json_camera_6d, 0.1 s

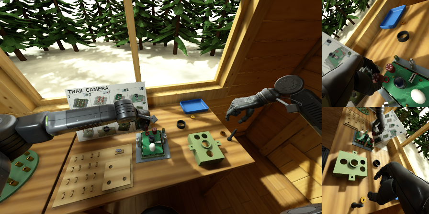R 355 63 537, -1 76 65, -96 -20 21, 23, tips 15 20 125, 15 73 126, 6 44 74, -10 40 66, -21 39 59. L -84 104 592, -1 77 64, -30 61 -73, 19, tips 16 -29 124, 23 -64 125, 7 -63 126, -10 -43 56, -22 -41 51. Base. Camera 567, 1 -76 -65
{"right": {"position": [0.355, 0.063, 0.537], "rotation": [-0.292, 0.619, -0.729, -0.956, -0.199, 0.214], "gripper": 0.023, "thumb": [0.015, 0.020, 0.125], "index": [0.015, 0.073, 0.126], "middle": [0.006, 0.044, 0.074], "ring": [-0.010, 0.040, 0.066], "little": [-0.021, 0.039, 0.059]}, "left": {"position": [-0.084, 0.104, 0.592], "rotation": [0.953, 0.202, -0.228, -0.304, 0.609, -0.732], "gripper": 0.019, "thumb": [0.016, -0.029, 0.124], "index": [0.023, -0.064, 0.125], "middle": [0.007, -0.063, 0.126], "ring": [-0.010, -0.043, 0.056], "little": [-0.022, -0.041, 0.051]}, "base": [0.000, 0.000, 0.000]}

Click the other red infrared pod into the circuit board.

{"right": {"position": [0.354, 0.063, 0.537], "rotation": [-0.291, 0.619, -0.729, -0.956, -0.199, 0.213], "gripper": 0.023, "thumb": [0.015, 0.020, 0.125], "index": [0.015, 0.072, 0.125], "middle": [0.006, 0.044, 0.074], "ring": [-0.010, 0.040, 0.066], "little": [-0.021, 0.039, 0.059]}, "left": {"position": [-0.080, 0.121, 0.613], "rotation": [0.960, 0.188, -0.207, -0.279, 0.619, -0.734], "gripper": 0.005, "thumb": [0.018, -0.058, 0.113], "index": [0.021, -0.050, 0.120], "middle": [0.006, -0.048, 0.119], "ring": [-0.010, -0.043, 0.056], "little": [-0.021, -0.041, 0.052]}, "base": [0.000, 0.000, 0.000]}
